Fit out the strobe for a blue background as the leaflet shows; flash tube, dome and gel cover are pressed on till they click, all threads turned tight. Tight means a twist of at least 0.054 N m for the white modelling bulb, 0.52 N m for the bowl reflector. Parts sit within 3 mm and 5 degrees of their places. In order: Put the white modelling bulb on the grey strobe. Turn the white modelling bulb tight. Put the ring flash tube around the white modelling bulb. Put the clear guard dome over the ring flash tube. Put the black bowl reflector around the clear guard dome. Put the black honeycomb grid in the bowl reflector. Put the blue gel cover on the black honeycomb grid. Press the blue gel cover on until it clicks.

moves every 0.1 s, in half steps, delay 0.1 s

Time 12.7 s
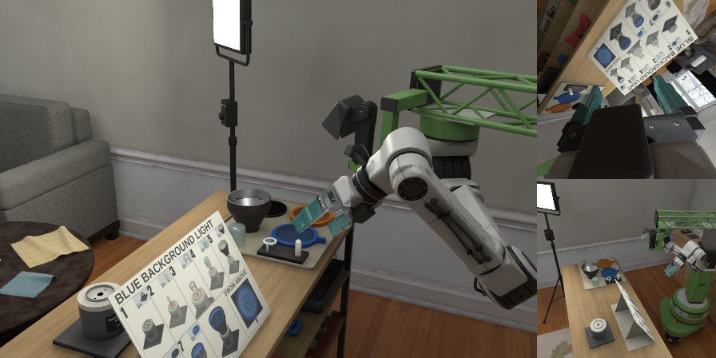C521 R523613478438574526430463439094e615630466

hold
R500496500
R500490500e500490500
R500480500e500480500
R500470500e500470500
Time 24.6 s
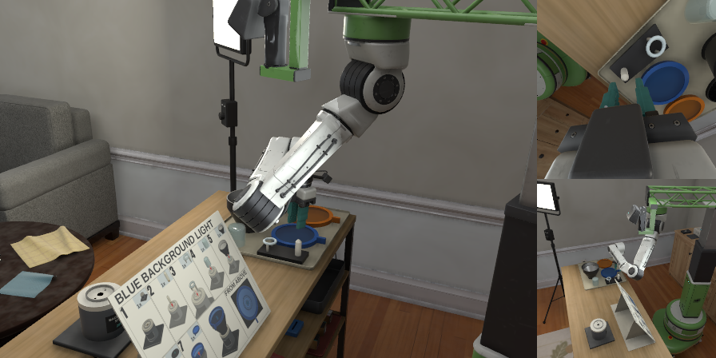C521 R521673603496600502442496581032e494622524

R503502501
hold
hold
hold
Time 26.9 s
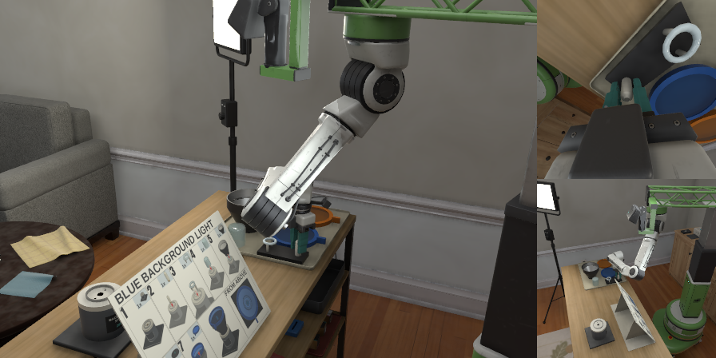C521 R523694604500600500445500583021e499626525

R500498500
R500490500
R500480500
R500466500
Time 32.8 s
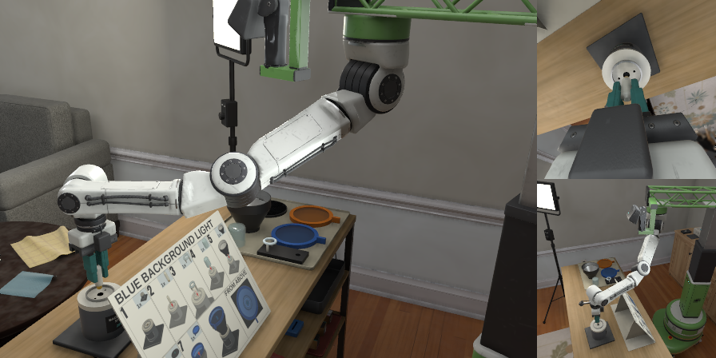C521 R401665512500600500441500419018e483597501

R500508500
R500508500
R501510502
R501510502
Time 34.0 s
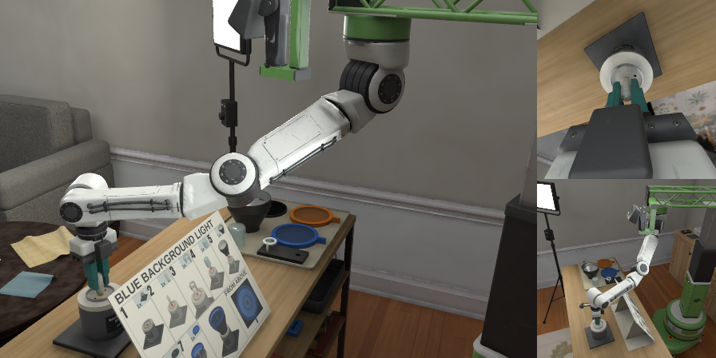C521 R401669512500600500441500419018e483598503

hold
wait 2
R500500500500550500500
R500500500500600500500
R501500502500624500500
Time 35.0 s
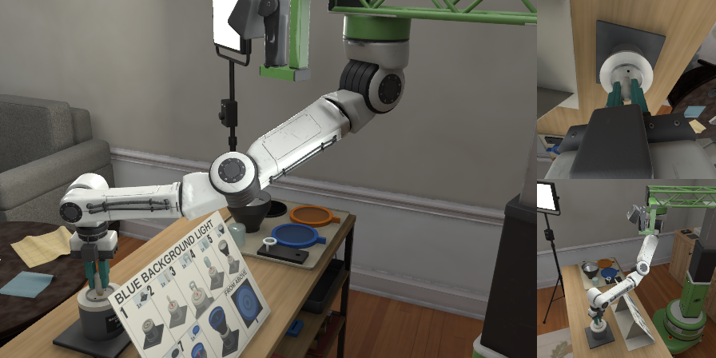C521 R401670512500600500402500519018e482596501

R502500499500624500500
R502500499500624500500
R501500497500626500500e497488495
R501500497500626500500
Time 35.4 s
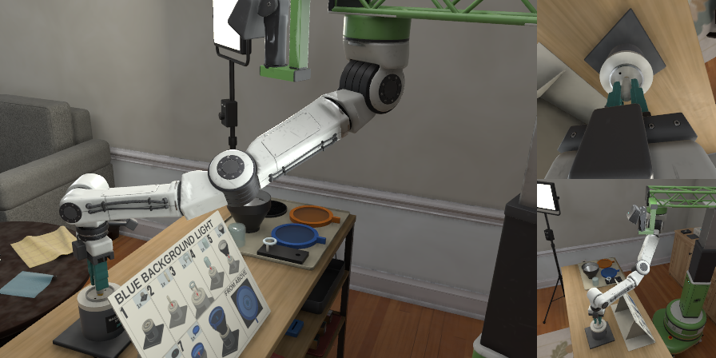C521 R401670512500600500453500588018e482595501

R501500497500624500500
R501500497500624500500
R499500498500624500500
R499500498500624500500
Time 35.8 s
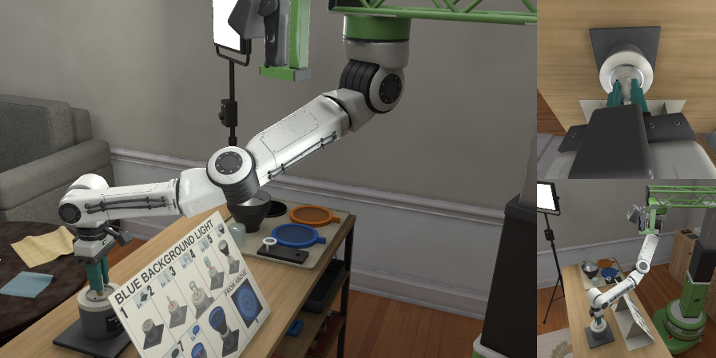C521 R401670511500600500530500595018e482594500

R499500498500626500500e495488496
R498500497500626500500
R498500497500624500500
R497500499500624500500
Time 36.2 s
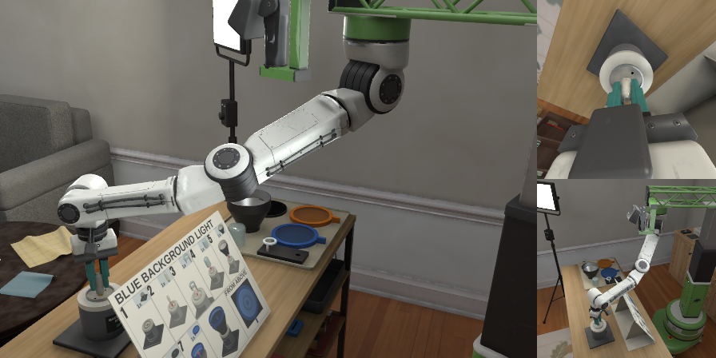C521 R401670511500600500597500525018e481592500

R497500499500626500500
R497500499500626500500
R497500499500624500500e496490501
R497500499500624500500
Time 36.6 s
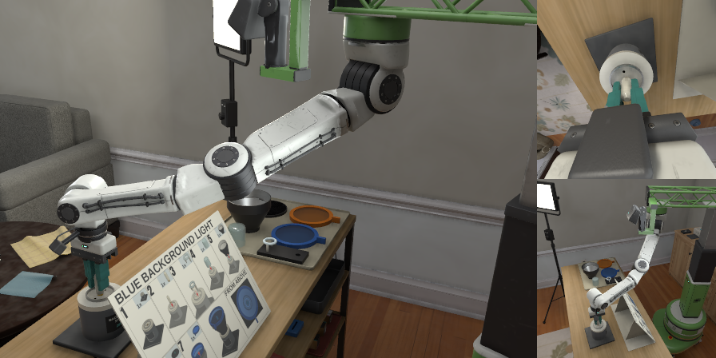C521 R401670511500600500580500440018e480591500

R498500501500616500500
R498500501500576500500
hold
hold
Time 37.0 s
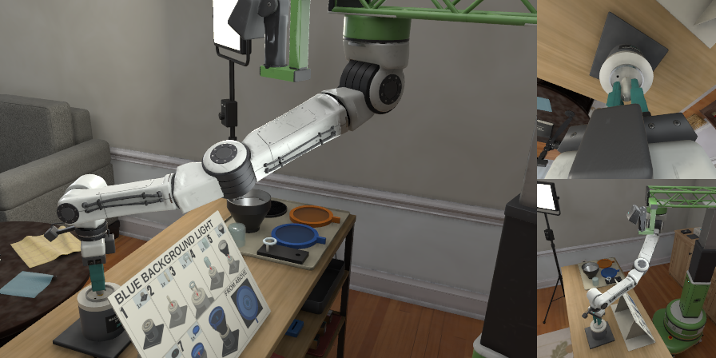C521 R401670511500600500526500403018e480591500

R497500499500500500500
hold
hold
R500500500
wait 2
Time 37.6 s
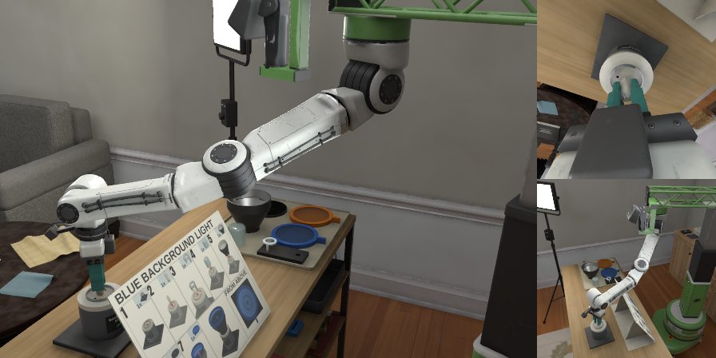C521 R401670511500600500525500403018e480591500

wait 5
R500500500500500500510
hold
hold
hold
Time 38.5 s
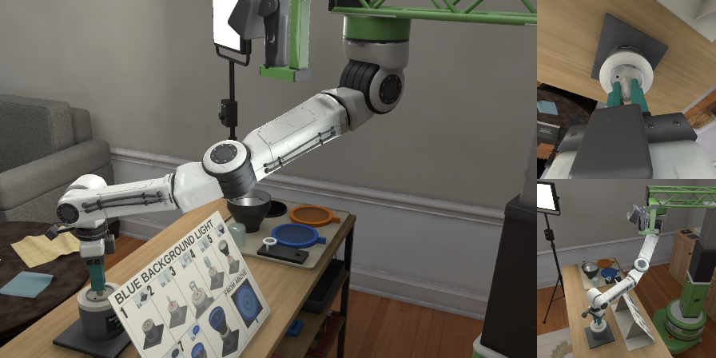C521 R401670511500600500525500403027e480591500

hold
hold
R500498500500488500500
R500498500500448500500
R499500498500406500500
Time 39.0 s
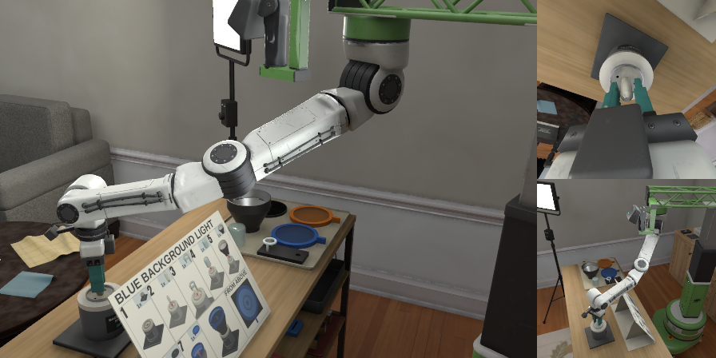C521 R401670511500600500528500404028e480591500

R502500499500382500500
R502500499500376500500
R502498499500376500500e505502497
R502500499500376500500
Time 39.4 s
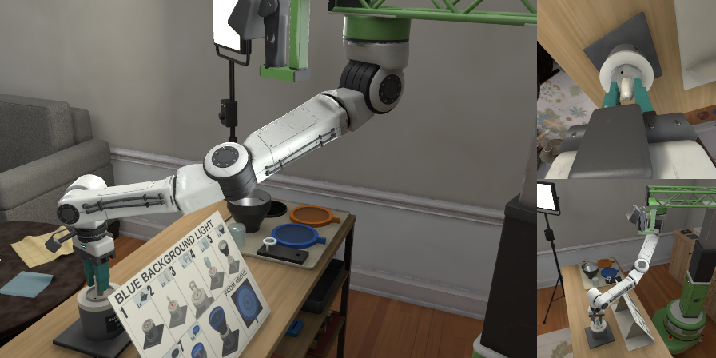C521 R401670511500600500592500460028e481592500

R502498499498376501500
R503500501500374500500
R503500501500374500500
R503500501500376500500e500502500
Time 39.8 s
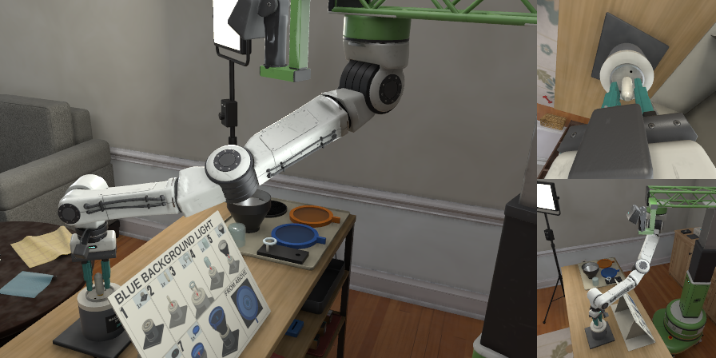C521 R401670511500600500593500536028e482594500

R501498502500376500500
R501498502500374500500
R501500502500374500500
R501500502500376500500
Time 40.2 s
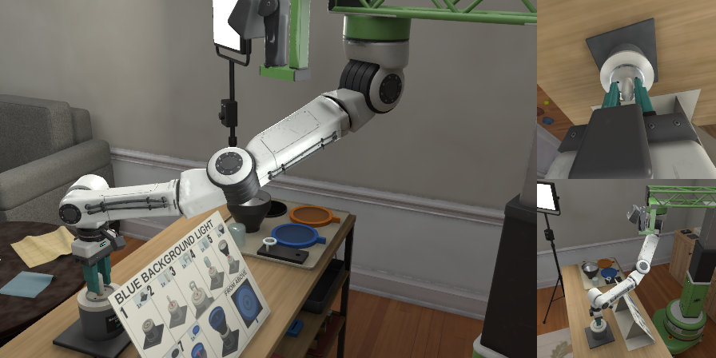C521 R401670511500600500518500598028e482595500

R501500502500376500500e499504503
R499498503500376500500
R498498501500376500500
R499500503500376500500
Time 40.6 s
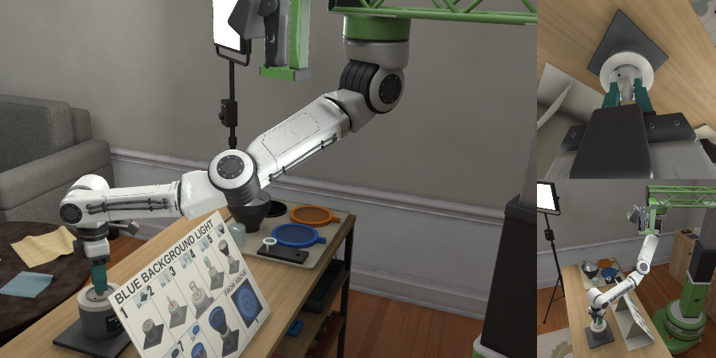C521 R401670512500600500435500576028e482597501

R500500500500374500500
R498500501500374500500e499504506
R498498501500376500500
R498498501500376500500
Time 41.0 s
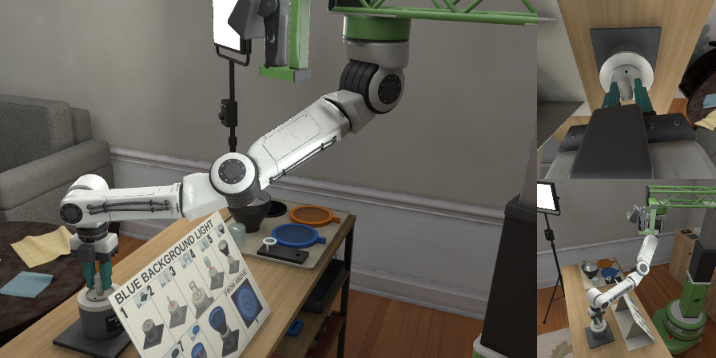C521 R401670512500600500400500507028e482598503

R500500500500374500500e502504503
R499500498500382500487
R499500498498426501500
R500500500500472500500
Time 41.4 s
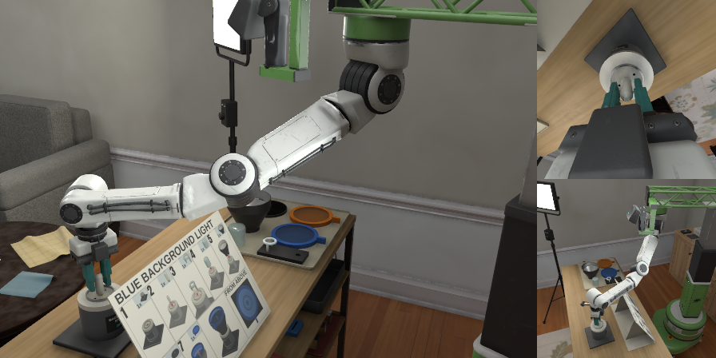C521 R401670512500600500437500423028e482599504

hold
hold
hold
R500498500498508501500
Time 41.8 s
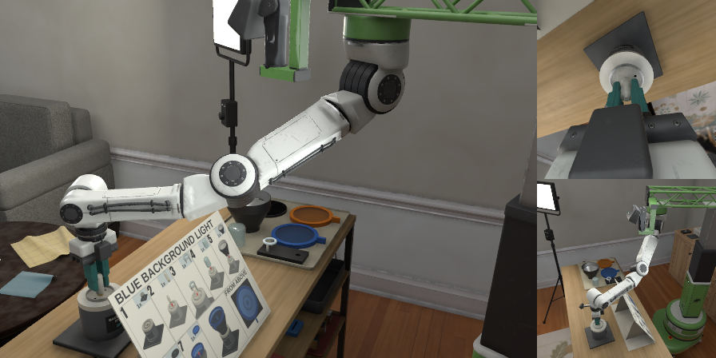C521 R401670512500600500441500420019e482599504

R500498500498550501500
R500500500500596500500
R502500499500618500500
R502500499500624500500e499492491
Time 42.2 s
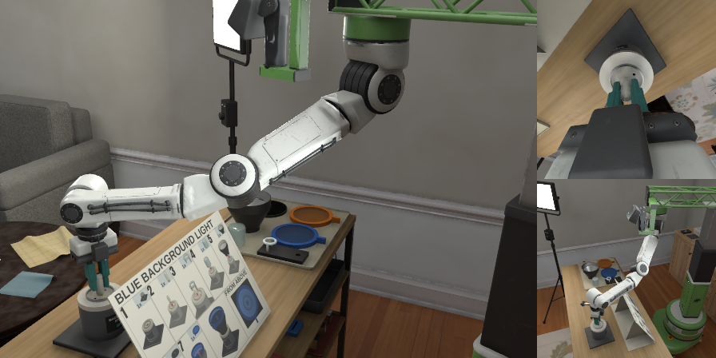C521 R401670512500600500411500454018e483598503

R502500499500626500500
R502500499500626500500
R502500499500624500500
R501500497500624500500e498490494
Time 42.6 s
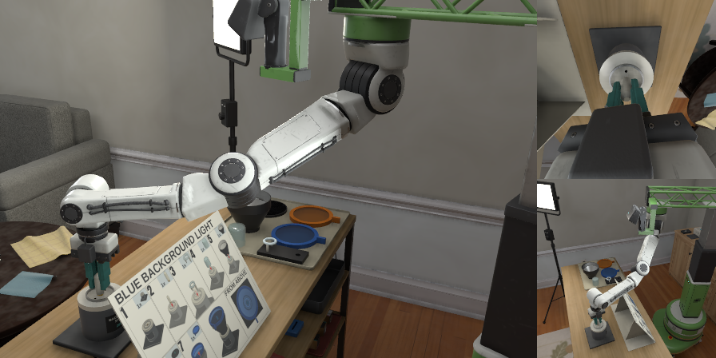C521 R401670512500600500409500540018e483597502

R501500497500624500500
R501500497500626500500
R501500497500626500500
R499500498500624500500
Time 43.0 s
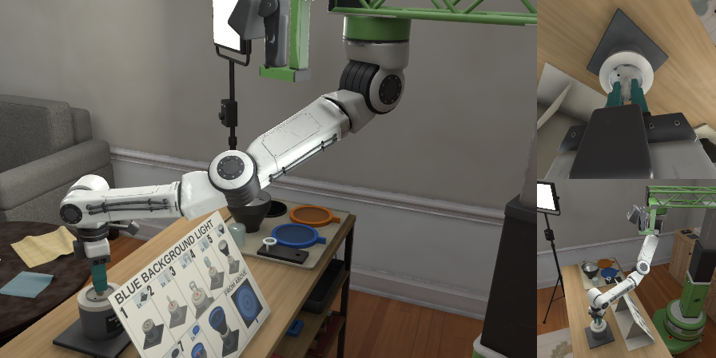C521 R402670512500600500464500593018e482596501

R498500497500624500500e493486497
R498500497500626500500
R498500497500626500500
R497500499500624500500
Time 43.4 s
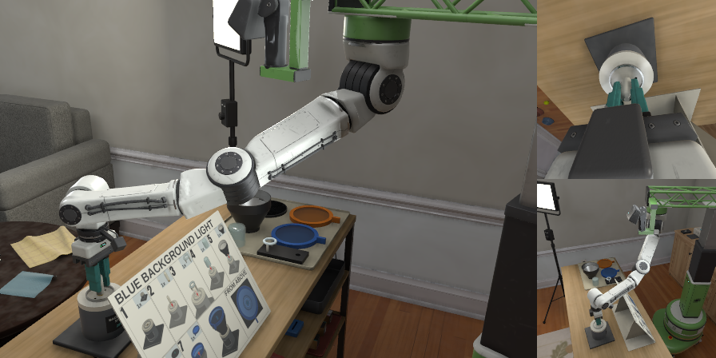C521 R402670511500600500551500586018e482594500

R497500499500624500500
R497500499500626500500
R497500499500626500500e494488502
R497500499500624500500
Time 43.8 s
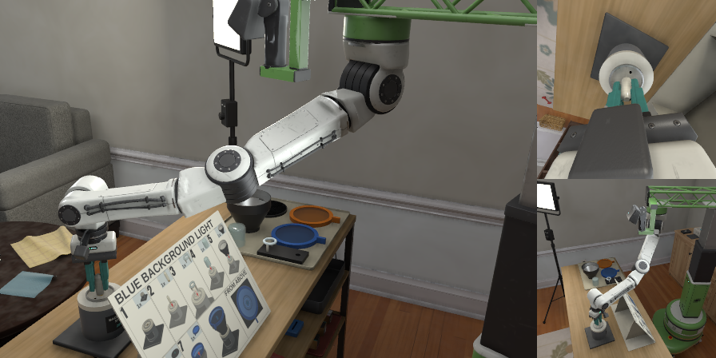C521 R401671511500600500600500503018e481593500

R498500501500624500500
R498500501500624500500
R498500501500626500500
R498500501500618500500
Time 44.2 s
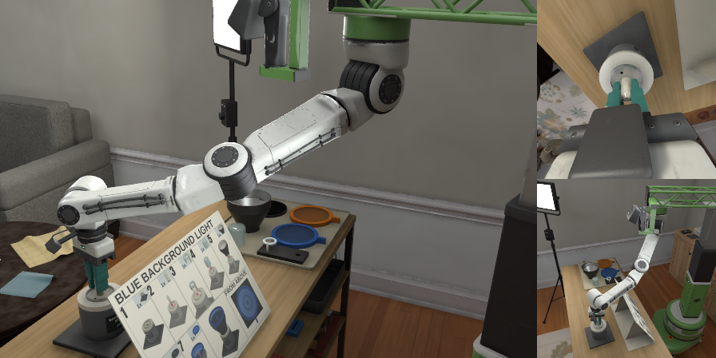C521 R401671511500600500565500424018e480592501

R498498501500576500500
hold
hold
R500498500
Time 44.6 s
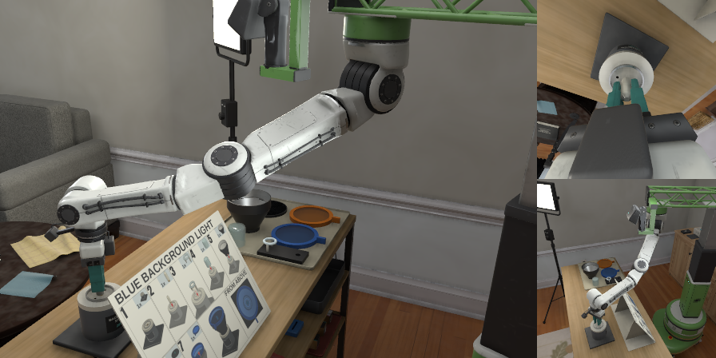C521 R401671511500600500525500403018e480592501

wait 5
R502498499
hold
hold
R503498501500500500510
hold
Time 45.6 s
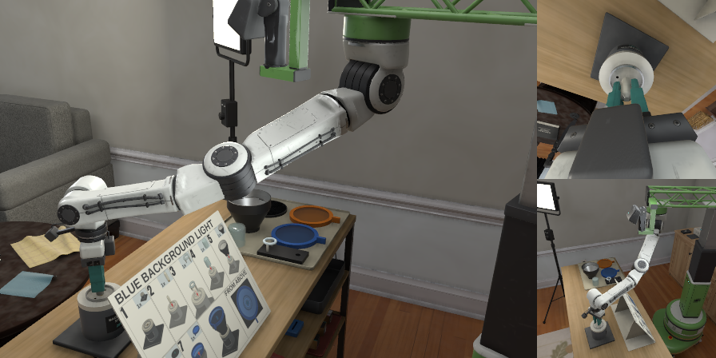C521 R401671511500600500526500403018e480592501

hold
hold
R500498500500492500500e496492498
R500500500500450500500
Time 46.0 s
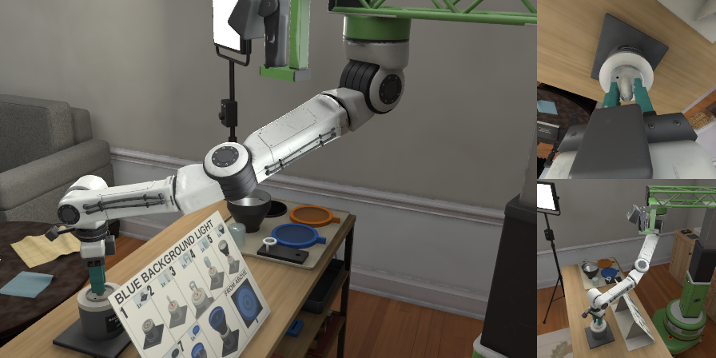C521 R401670511500600500526500403028e481592500

R501500497500406500500
R502502499500382500500
R502498499500376500500
R502498499500374500500
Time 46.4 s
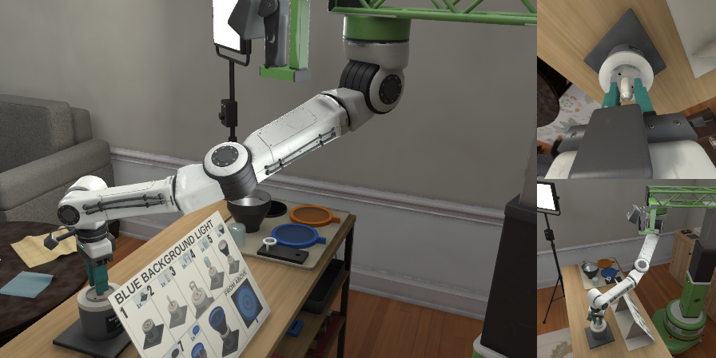C521 R401671511500600500580500440028e481593500

R503500498500374500500e501502497
R503500501500376500500
R503498501500376500500
R503500501500376500500
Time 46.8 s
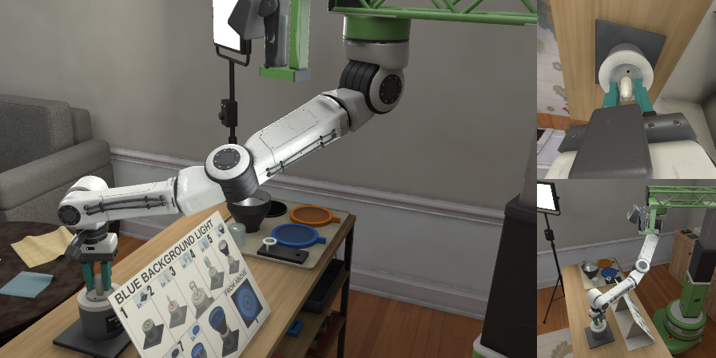C521 R401670511500600500597500525028e482594500

R503500501499374498500
R501498502500374500500
R501498502500376500500e503504501
R501500502500376500500
